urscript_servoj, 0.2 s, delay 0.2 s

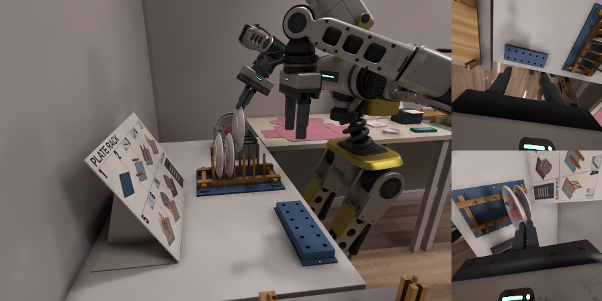R joints 120 15 -100 113 -96 82 9, 421 0 271, 53 -1 -85, 85 -1 53, 3. L joints 98 70 -72 110 -79 112 38, 378 331 283, 0 0 -100, -8 -100 0, 61. Torso joints 403. Base. Camera 627 855 447, -16 -92 -35, -98 19 -3
servoj([2.0880, 0.2704, -1.7393, 1.9736, -1.6734, 1.4284, 0.1570]) # right
rq_move(247) # right
servoj([1.7027, 1.2207, -1.2605, 1.9148, -1.3728, 1.9567, 0.6585]) # left
rq_move(114) # left
set_torso([0.403])
set_base([0.000, 0.000, 0.0000])

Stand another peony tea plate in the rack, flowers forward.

servoj([2.0032, 0.2448, -1.8204, 2.0179, -1.8012, 1.3818, 0.2544]) # right
rq_move(254) # right
